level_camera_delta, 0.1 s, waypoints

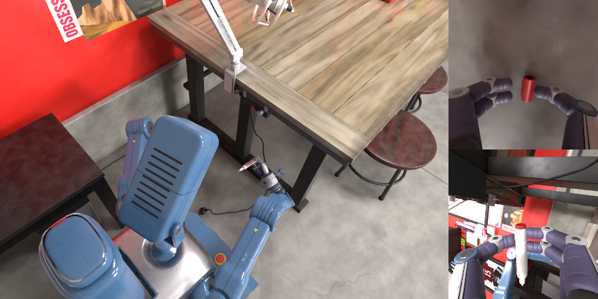R 173 1086 737, -55 -37 75, -5 91 41, 11, tips 0 -17 131, 12 11 130, -12 10 130. L -217 1479 845, 0 100 0, 36 0 93, 31, tips 0 25 130, 12 -24 131, -12 -24 131. Camera 1491, 3 81 58, 100 -3 0

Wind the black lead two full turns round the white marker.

R500500501501501500489t500524483i500482489m500483490 L500502500500500500499t500500500i500501500m500501500
